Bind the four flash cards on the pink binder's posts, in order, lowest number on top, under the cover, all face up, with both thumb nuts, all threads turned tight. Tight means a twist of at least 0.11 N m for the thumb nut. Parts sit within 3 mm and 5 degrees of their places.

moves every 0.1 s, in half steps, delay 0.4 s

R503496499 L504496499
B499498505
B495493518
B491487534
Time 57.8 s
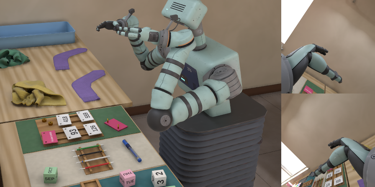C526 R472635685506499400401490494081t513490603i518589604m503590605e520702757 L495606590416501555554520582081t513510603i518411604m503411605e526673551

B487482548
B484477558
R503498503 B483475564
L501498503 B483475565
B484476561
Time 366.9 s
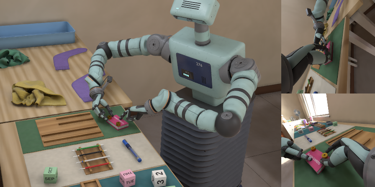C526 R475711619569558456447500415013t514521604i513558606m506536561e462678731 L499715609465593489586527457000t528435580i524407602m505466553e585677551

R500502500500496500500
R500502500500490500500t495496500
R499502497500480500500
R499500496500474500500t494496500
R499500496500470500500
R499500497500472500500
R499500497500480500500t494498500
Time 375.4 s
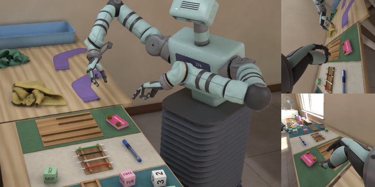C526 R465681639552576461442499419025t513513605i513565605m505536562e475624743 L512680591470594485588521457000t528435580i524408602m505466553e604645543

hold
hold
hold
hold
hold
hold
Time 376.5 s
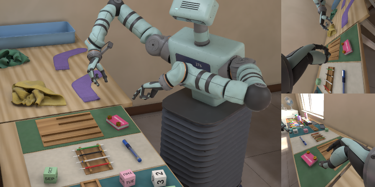C526 R466681640552576461442499419025t513513605i513565605m505536562e476623743 L512680591470594485588521457000t528435580i524408602m505466553e604645543

hold
hold
hold
hold
hold
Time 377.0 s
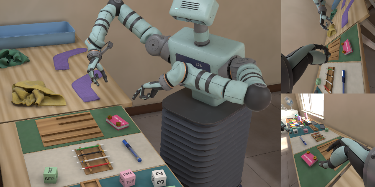C526 R466681640552576461442499419025t513513605i513565605m505536562e476623743 L512680591470594485588521457000t528435580i524408602m505466553e604645543

done
